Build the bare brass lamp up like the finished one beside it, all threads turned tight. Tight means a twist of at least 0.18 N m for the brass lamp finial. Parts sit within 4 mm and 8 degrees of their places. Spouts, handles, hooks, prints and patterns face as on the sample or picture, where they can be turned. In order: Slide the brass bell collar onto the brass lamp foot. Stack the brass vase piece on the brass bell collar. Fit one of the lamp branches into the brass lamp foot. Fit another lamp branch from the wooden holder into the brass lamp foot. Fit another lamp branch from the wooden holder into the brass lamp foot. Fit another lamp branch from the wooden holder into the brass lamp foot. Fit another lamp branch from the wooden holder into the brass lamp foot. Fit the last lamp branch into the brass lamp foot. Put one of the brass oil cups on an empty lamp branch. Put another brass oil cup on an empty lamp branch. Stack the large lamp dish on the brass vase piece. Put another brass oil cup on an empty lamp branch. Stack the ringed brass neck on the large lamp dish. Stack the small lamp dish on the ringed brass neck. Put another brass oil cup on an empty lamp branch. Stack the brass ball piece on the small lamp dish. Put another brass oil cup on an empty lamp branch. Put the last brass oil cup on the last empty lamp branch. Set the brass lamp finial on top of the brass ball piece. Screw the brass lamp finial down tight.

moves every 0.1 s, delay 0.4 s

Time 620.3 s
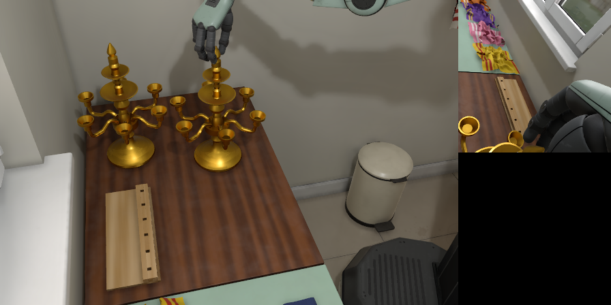C542 R492654527499600500446500416030t519532649i531581650m508581650r487549580e583604521

hold
hold
Rt500504500i499496500m500496500
Rt500505500i499494500m500494500
Rt500505500i500494500
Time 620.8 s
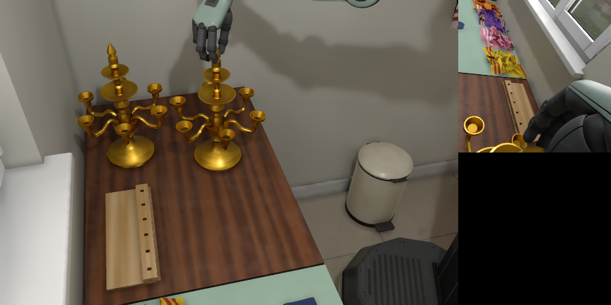C542 R493654527500600500448501414030t519532649i531581650m508581650r487549580e583602522

Rt500505500i500494500m500494500
Rt500499500i500494500m500494500
Ri500494500m500499500
Rt500506498i500498499m500498498
Rt501513497i499498498m500496497r500500497
Ri499498498m500496498r500500496
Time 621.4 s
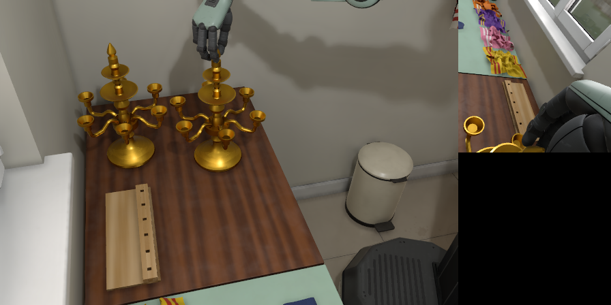C542 R493654527500600500448501415019t519536649i531574650m508575651r487549580e583602522

Ri499496499
R500500500500505501500r500500497
R499500500500513501500t501509498r500500497
R500499500500520500500t501510497i499495498m500495498r500500497
R500500500500522500500t501511497i499494498m500494498r500501497
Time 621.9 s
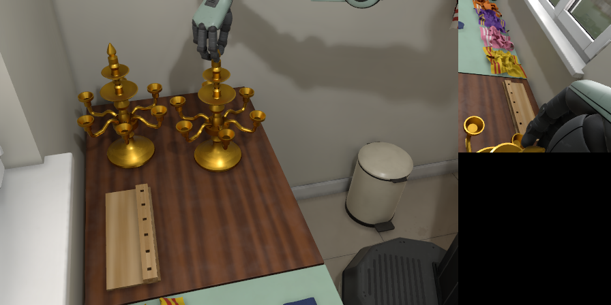C542 R493654527500600500448501415017t519538649i531573650m508574650r487549576e583602522

R500500500500522500500t502513497r500501497
R500499500500525500500i499494498m499493497r500501497
R500500500500532500500r500501497
R500500500500536500500t501513496
R500500499500537501500r500501498
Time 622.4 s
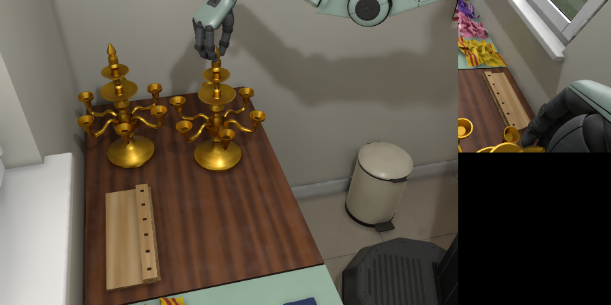C542 R493654527500600500425500434017t519537649i531573650m508574650r487549572e590617518

R500500499501537501500
R500499500501537500500
R499499500500537500500
R500499500500537500500
R500499500500537500500
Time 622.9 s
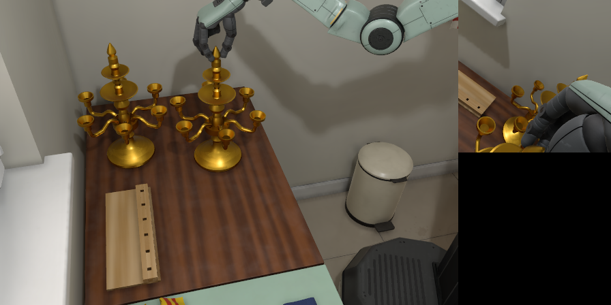C542 R493654527500600500400500493016t519538649i531573650m508574650r487551568e598631507

R500499500501538500500
R500499500501538499500
R500499500500538499500
R500499500500537500500
R500499500501536500500
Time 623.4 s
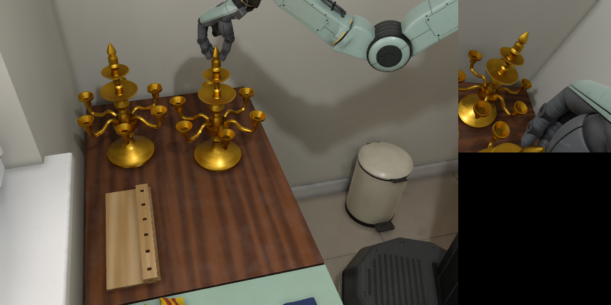C542 R493654527499600500420500560016t519538648i531573650m508574650r487551568e596631497

R500499500501535500500
R501499500500528500500
R500499500500520500500
R500499500500517500500
R501499500500517500500t502511497m500495498r500501500
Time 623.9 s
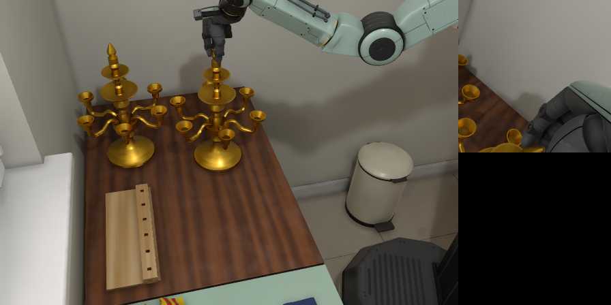C542 R492654527500600500480500598016t519538648i531573650m508574650r487551568e584618491

R500499500500516500500
R500499500500516500500t501510498
R501499500499512500500t501509498i499495499m500496499
hold
R501499500500501499500
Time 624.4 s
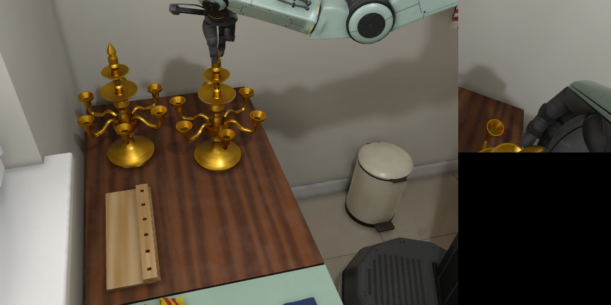C542 R492654527499600501519499598016t519538648i531573650m508574650r487551567e576603490

hold
R501499500500500500500
Rt501511497i498494498m500495498
Rt501512497m500494498
R501499500500499500500t501506499i499497499m500497499
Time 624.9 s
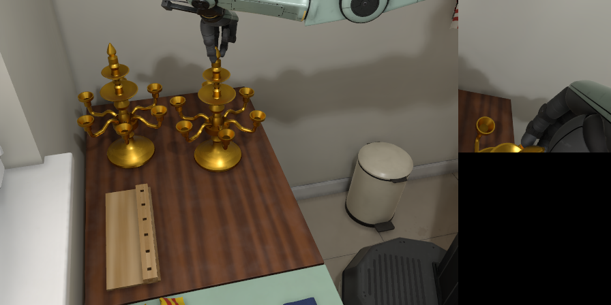C542 R492654527500600500533500595017t519538649i531573650m508574650r487552568e572595491

R501499500500498500500t500499500i501500500m500501500
R501500500500494500500i501501500
R500500500500489500500i500501500m500501500
R500500499500483500500t500499500i500501500m500502500
R500500500500479500500i500502500m500502500
